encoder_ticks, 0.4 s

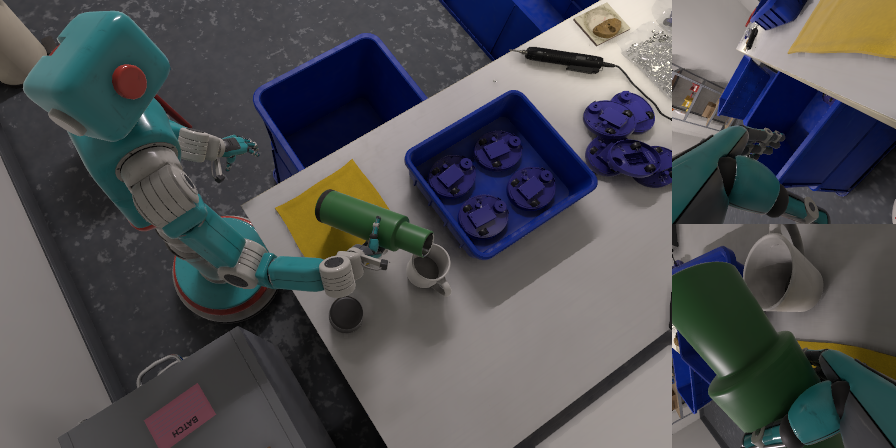R joints 15 26 44 93 61 -83 102, 370 -353 125, 84 55 2, 22 -30 -93, 63, tips 8 -5 81, 14 72 80, 3 73 82, -8 73 80, -19 70 66. L joints 8 10 -67 132 -30 -106 55, 206 -19 36, 0 0 -100, -100 0 0, 63, tips 10 8 81, 14 -69 82, 3 -70 83, -8 -70 80, -19 -69 68. Torso joints 304. Camera 133 -542 1021, 17 26 -95, 84 -54 0
2215,2346,2554,3107,2742,1102,3212,63,8,-5,81,14,72,80,3,73,82,-8,73,80,-19,70,66,2142,2157,1284,3545,1711,843,2677,63,10,8,81,14,-69,82,3,-70,83,-8,-70,80,-19,-69,68,304

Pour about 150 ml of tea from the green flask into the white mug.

2234,2371,2554,3097,2764,1042,3281,54,15,43,70,13,45,83,3,49,82,-9,55,83,-20,68,67,2142,2158,1284,3545,1711,843,2677,63,10,8,81,14,-69,82,3,-70,83,-8,-70,80,-19,-69,68,304
